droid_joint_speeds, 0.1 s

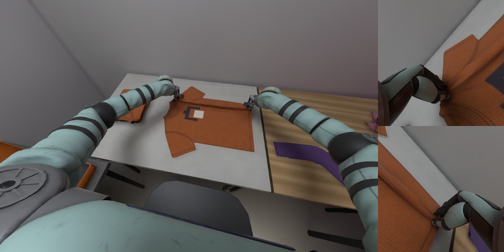R joints 63 39 -66 63 58 -54 63, 654 -209 828, 2 0 -100, 100 1 2, 1, tips 13 27 105, 18 41 105, 2 40 105. L joints 57 38 -55 66 54 -60 62, 648 216 828, 2 0 -100, -100 -2 -2, 0, tips 12 -29 105, 18 -42 105, 2 -42 106. Torso joints 274. Base. Head 12 52. Camera 116 16 1388, 52 13 -84, 21 -98 -2

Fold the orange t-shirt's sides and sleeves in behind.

[0.04, 0.13, 0.05, 0.24, 0.06, -0.19, 0.11, 1.00, 0.000, 0.000, 0.000, 0.000, 0.000, 0.000, 0.000, 0.000, 0.000, 0.01, 0.11, 0.07, 0.23, 0.02, -0.14, 0.11, 1.00, 0.000, 0.000, 0.000, 0.000, 0.000, 0.000, 0.000, 0.000, 0.000, 0.000, 0.000, 0.000, 0.00, 0.00, 0.00]
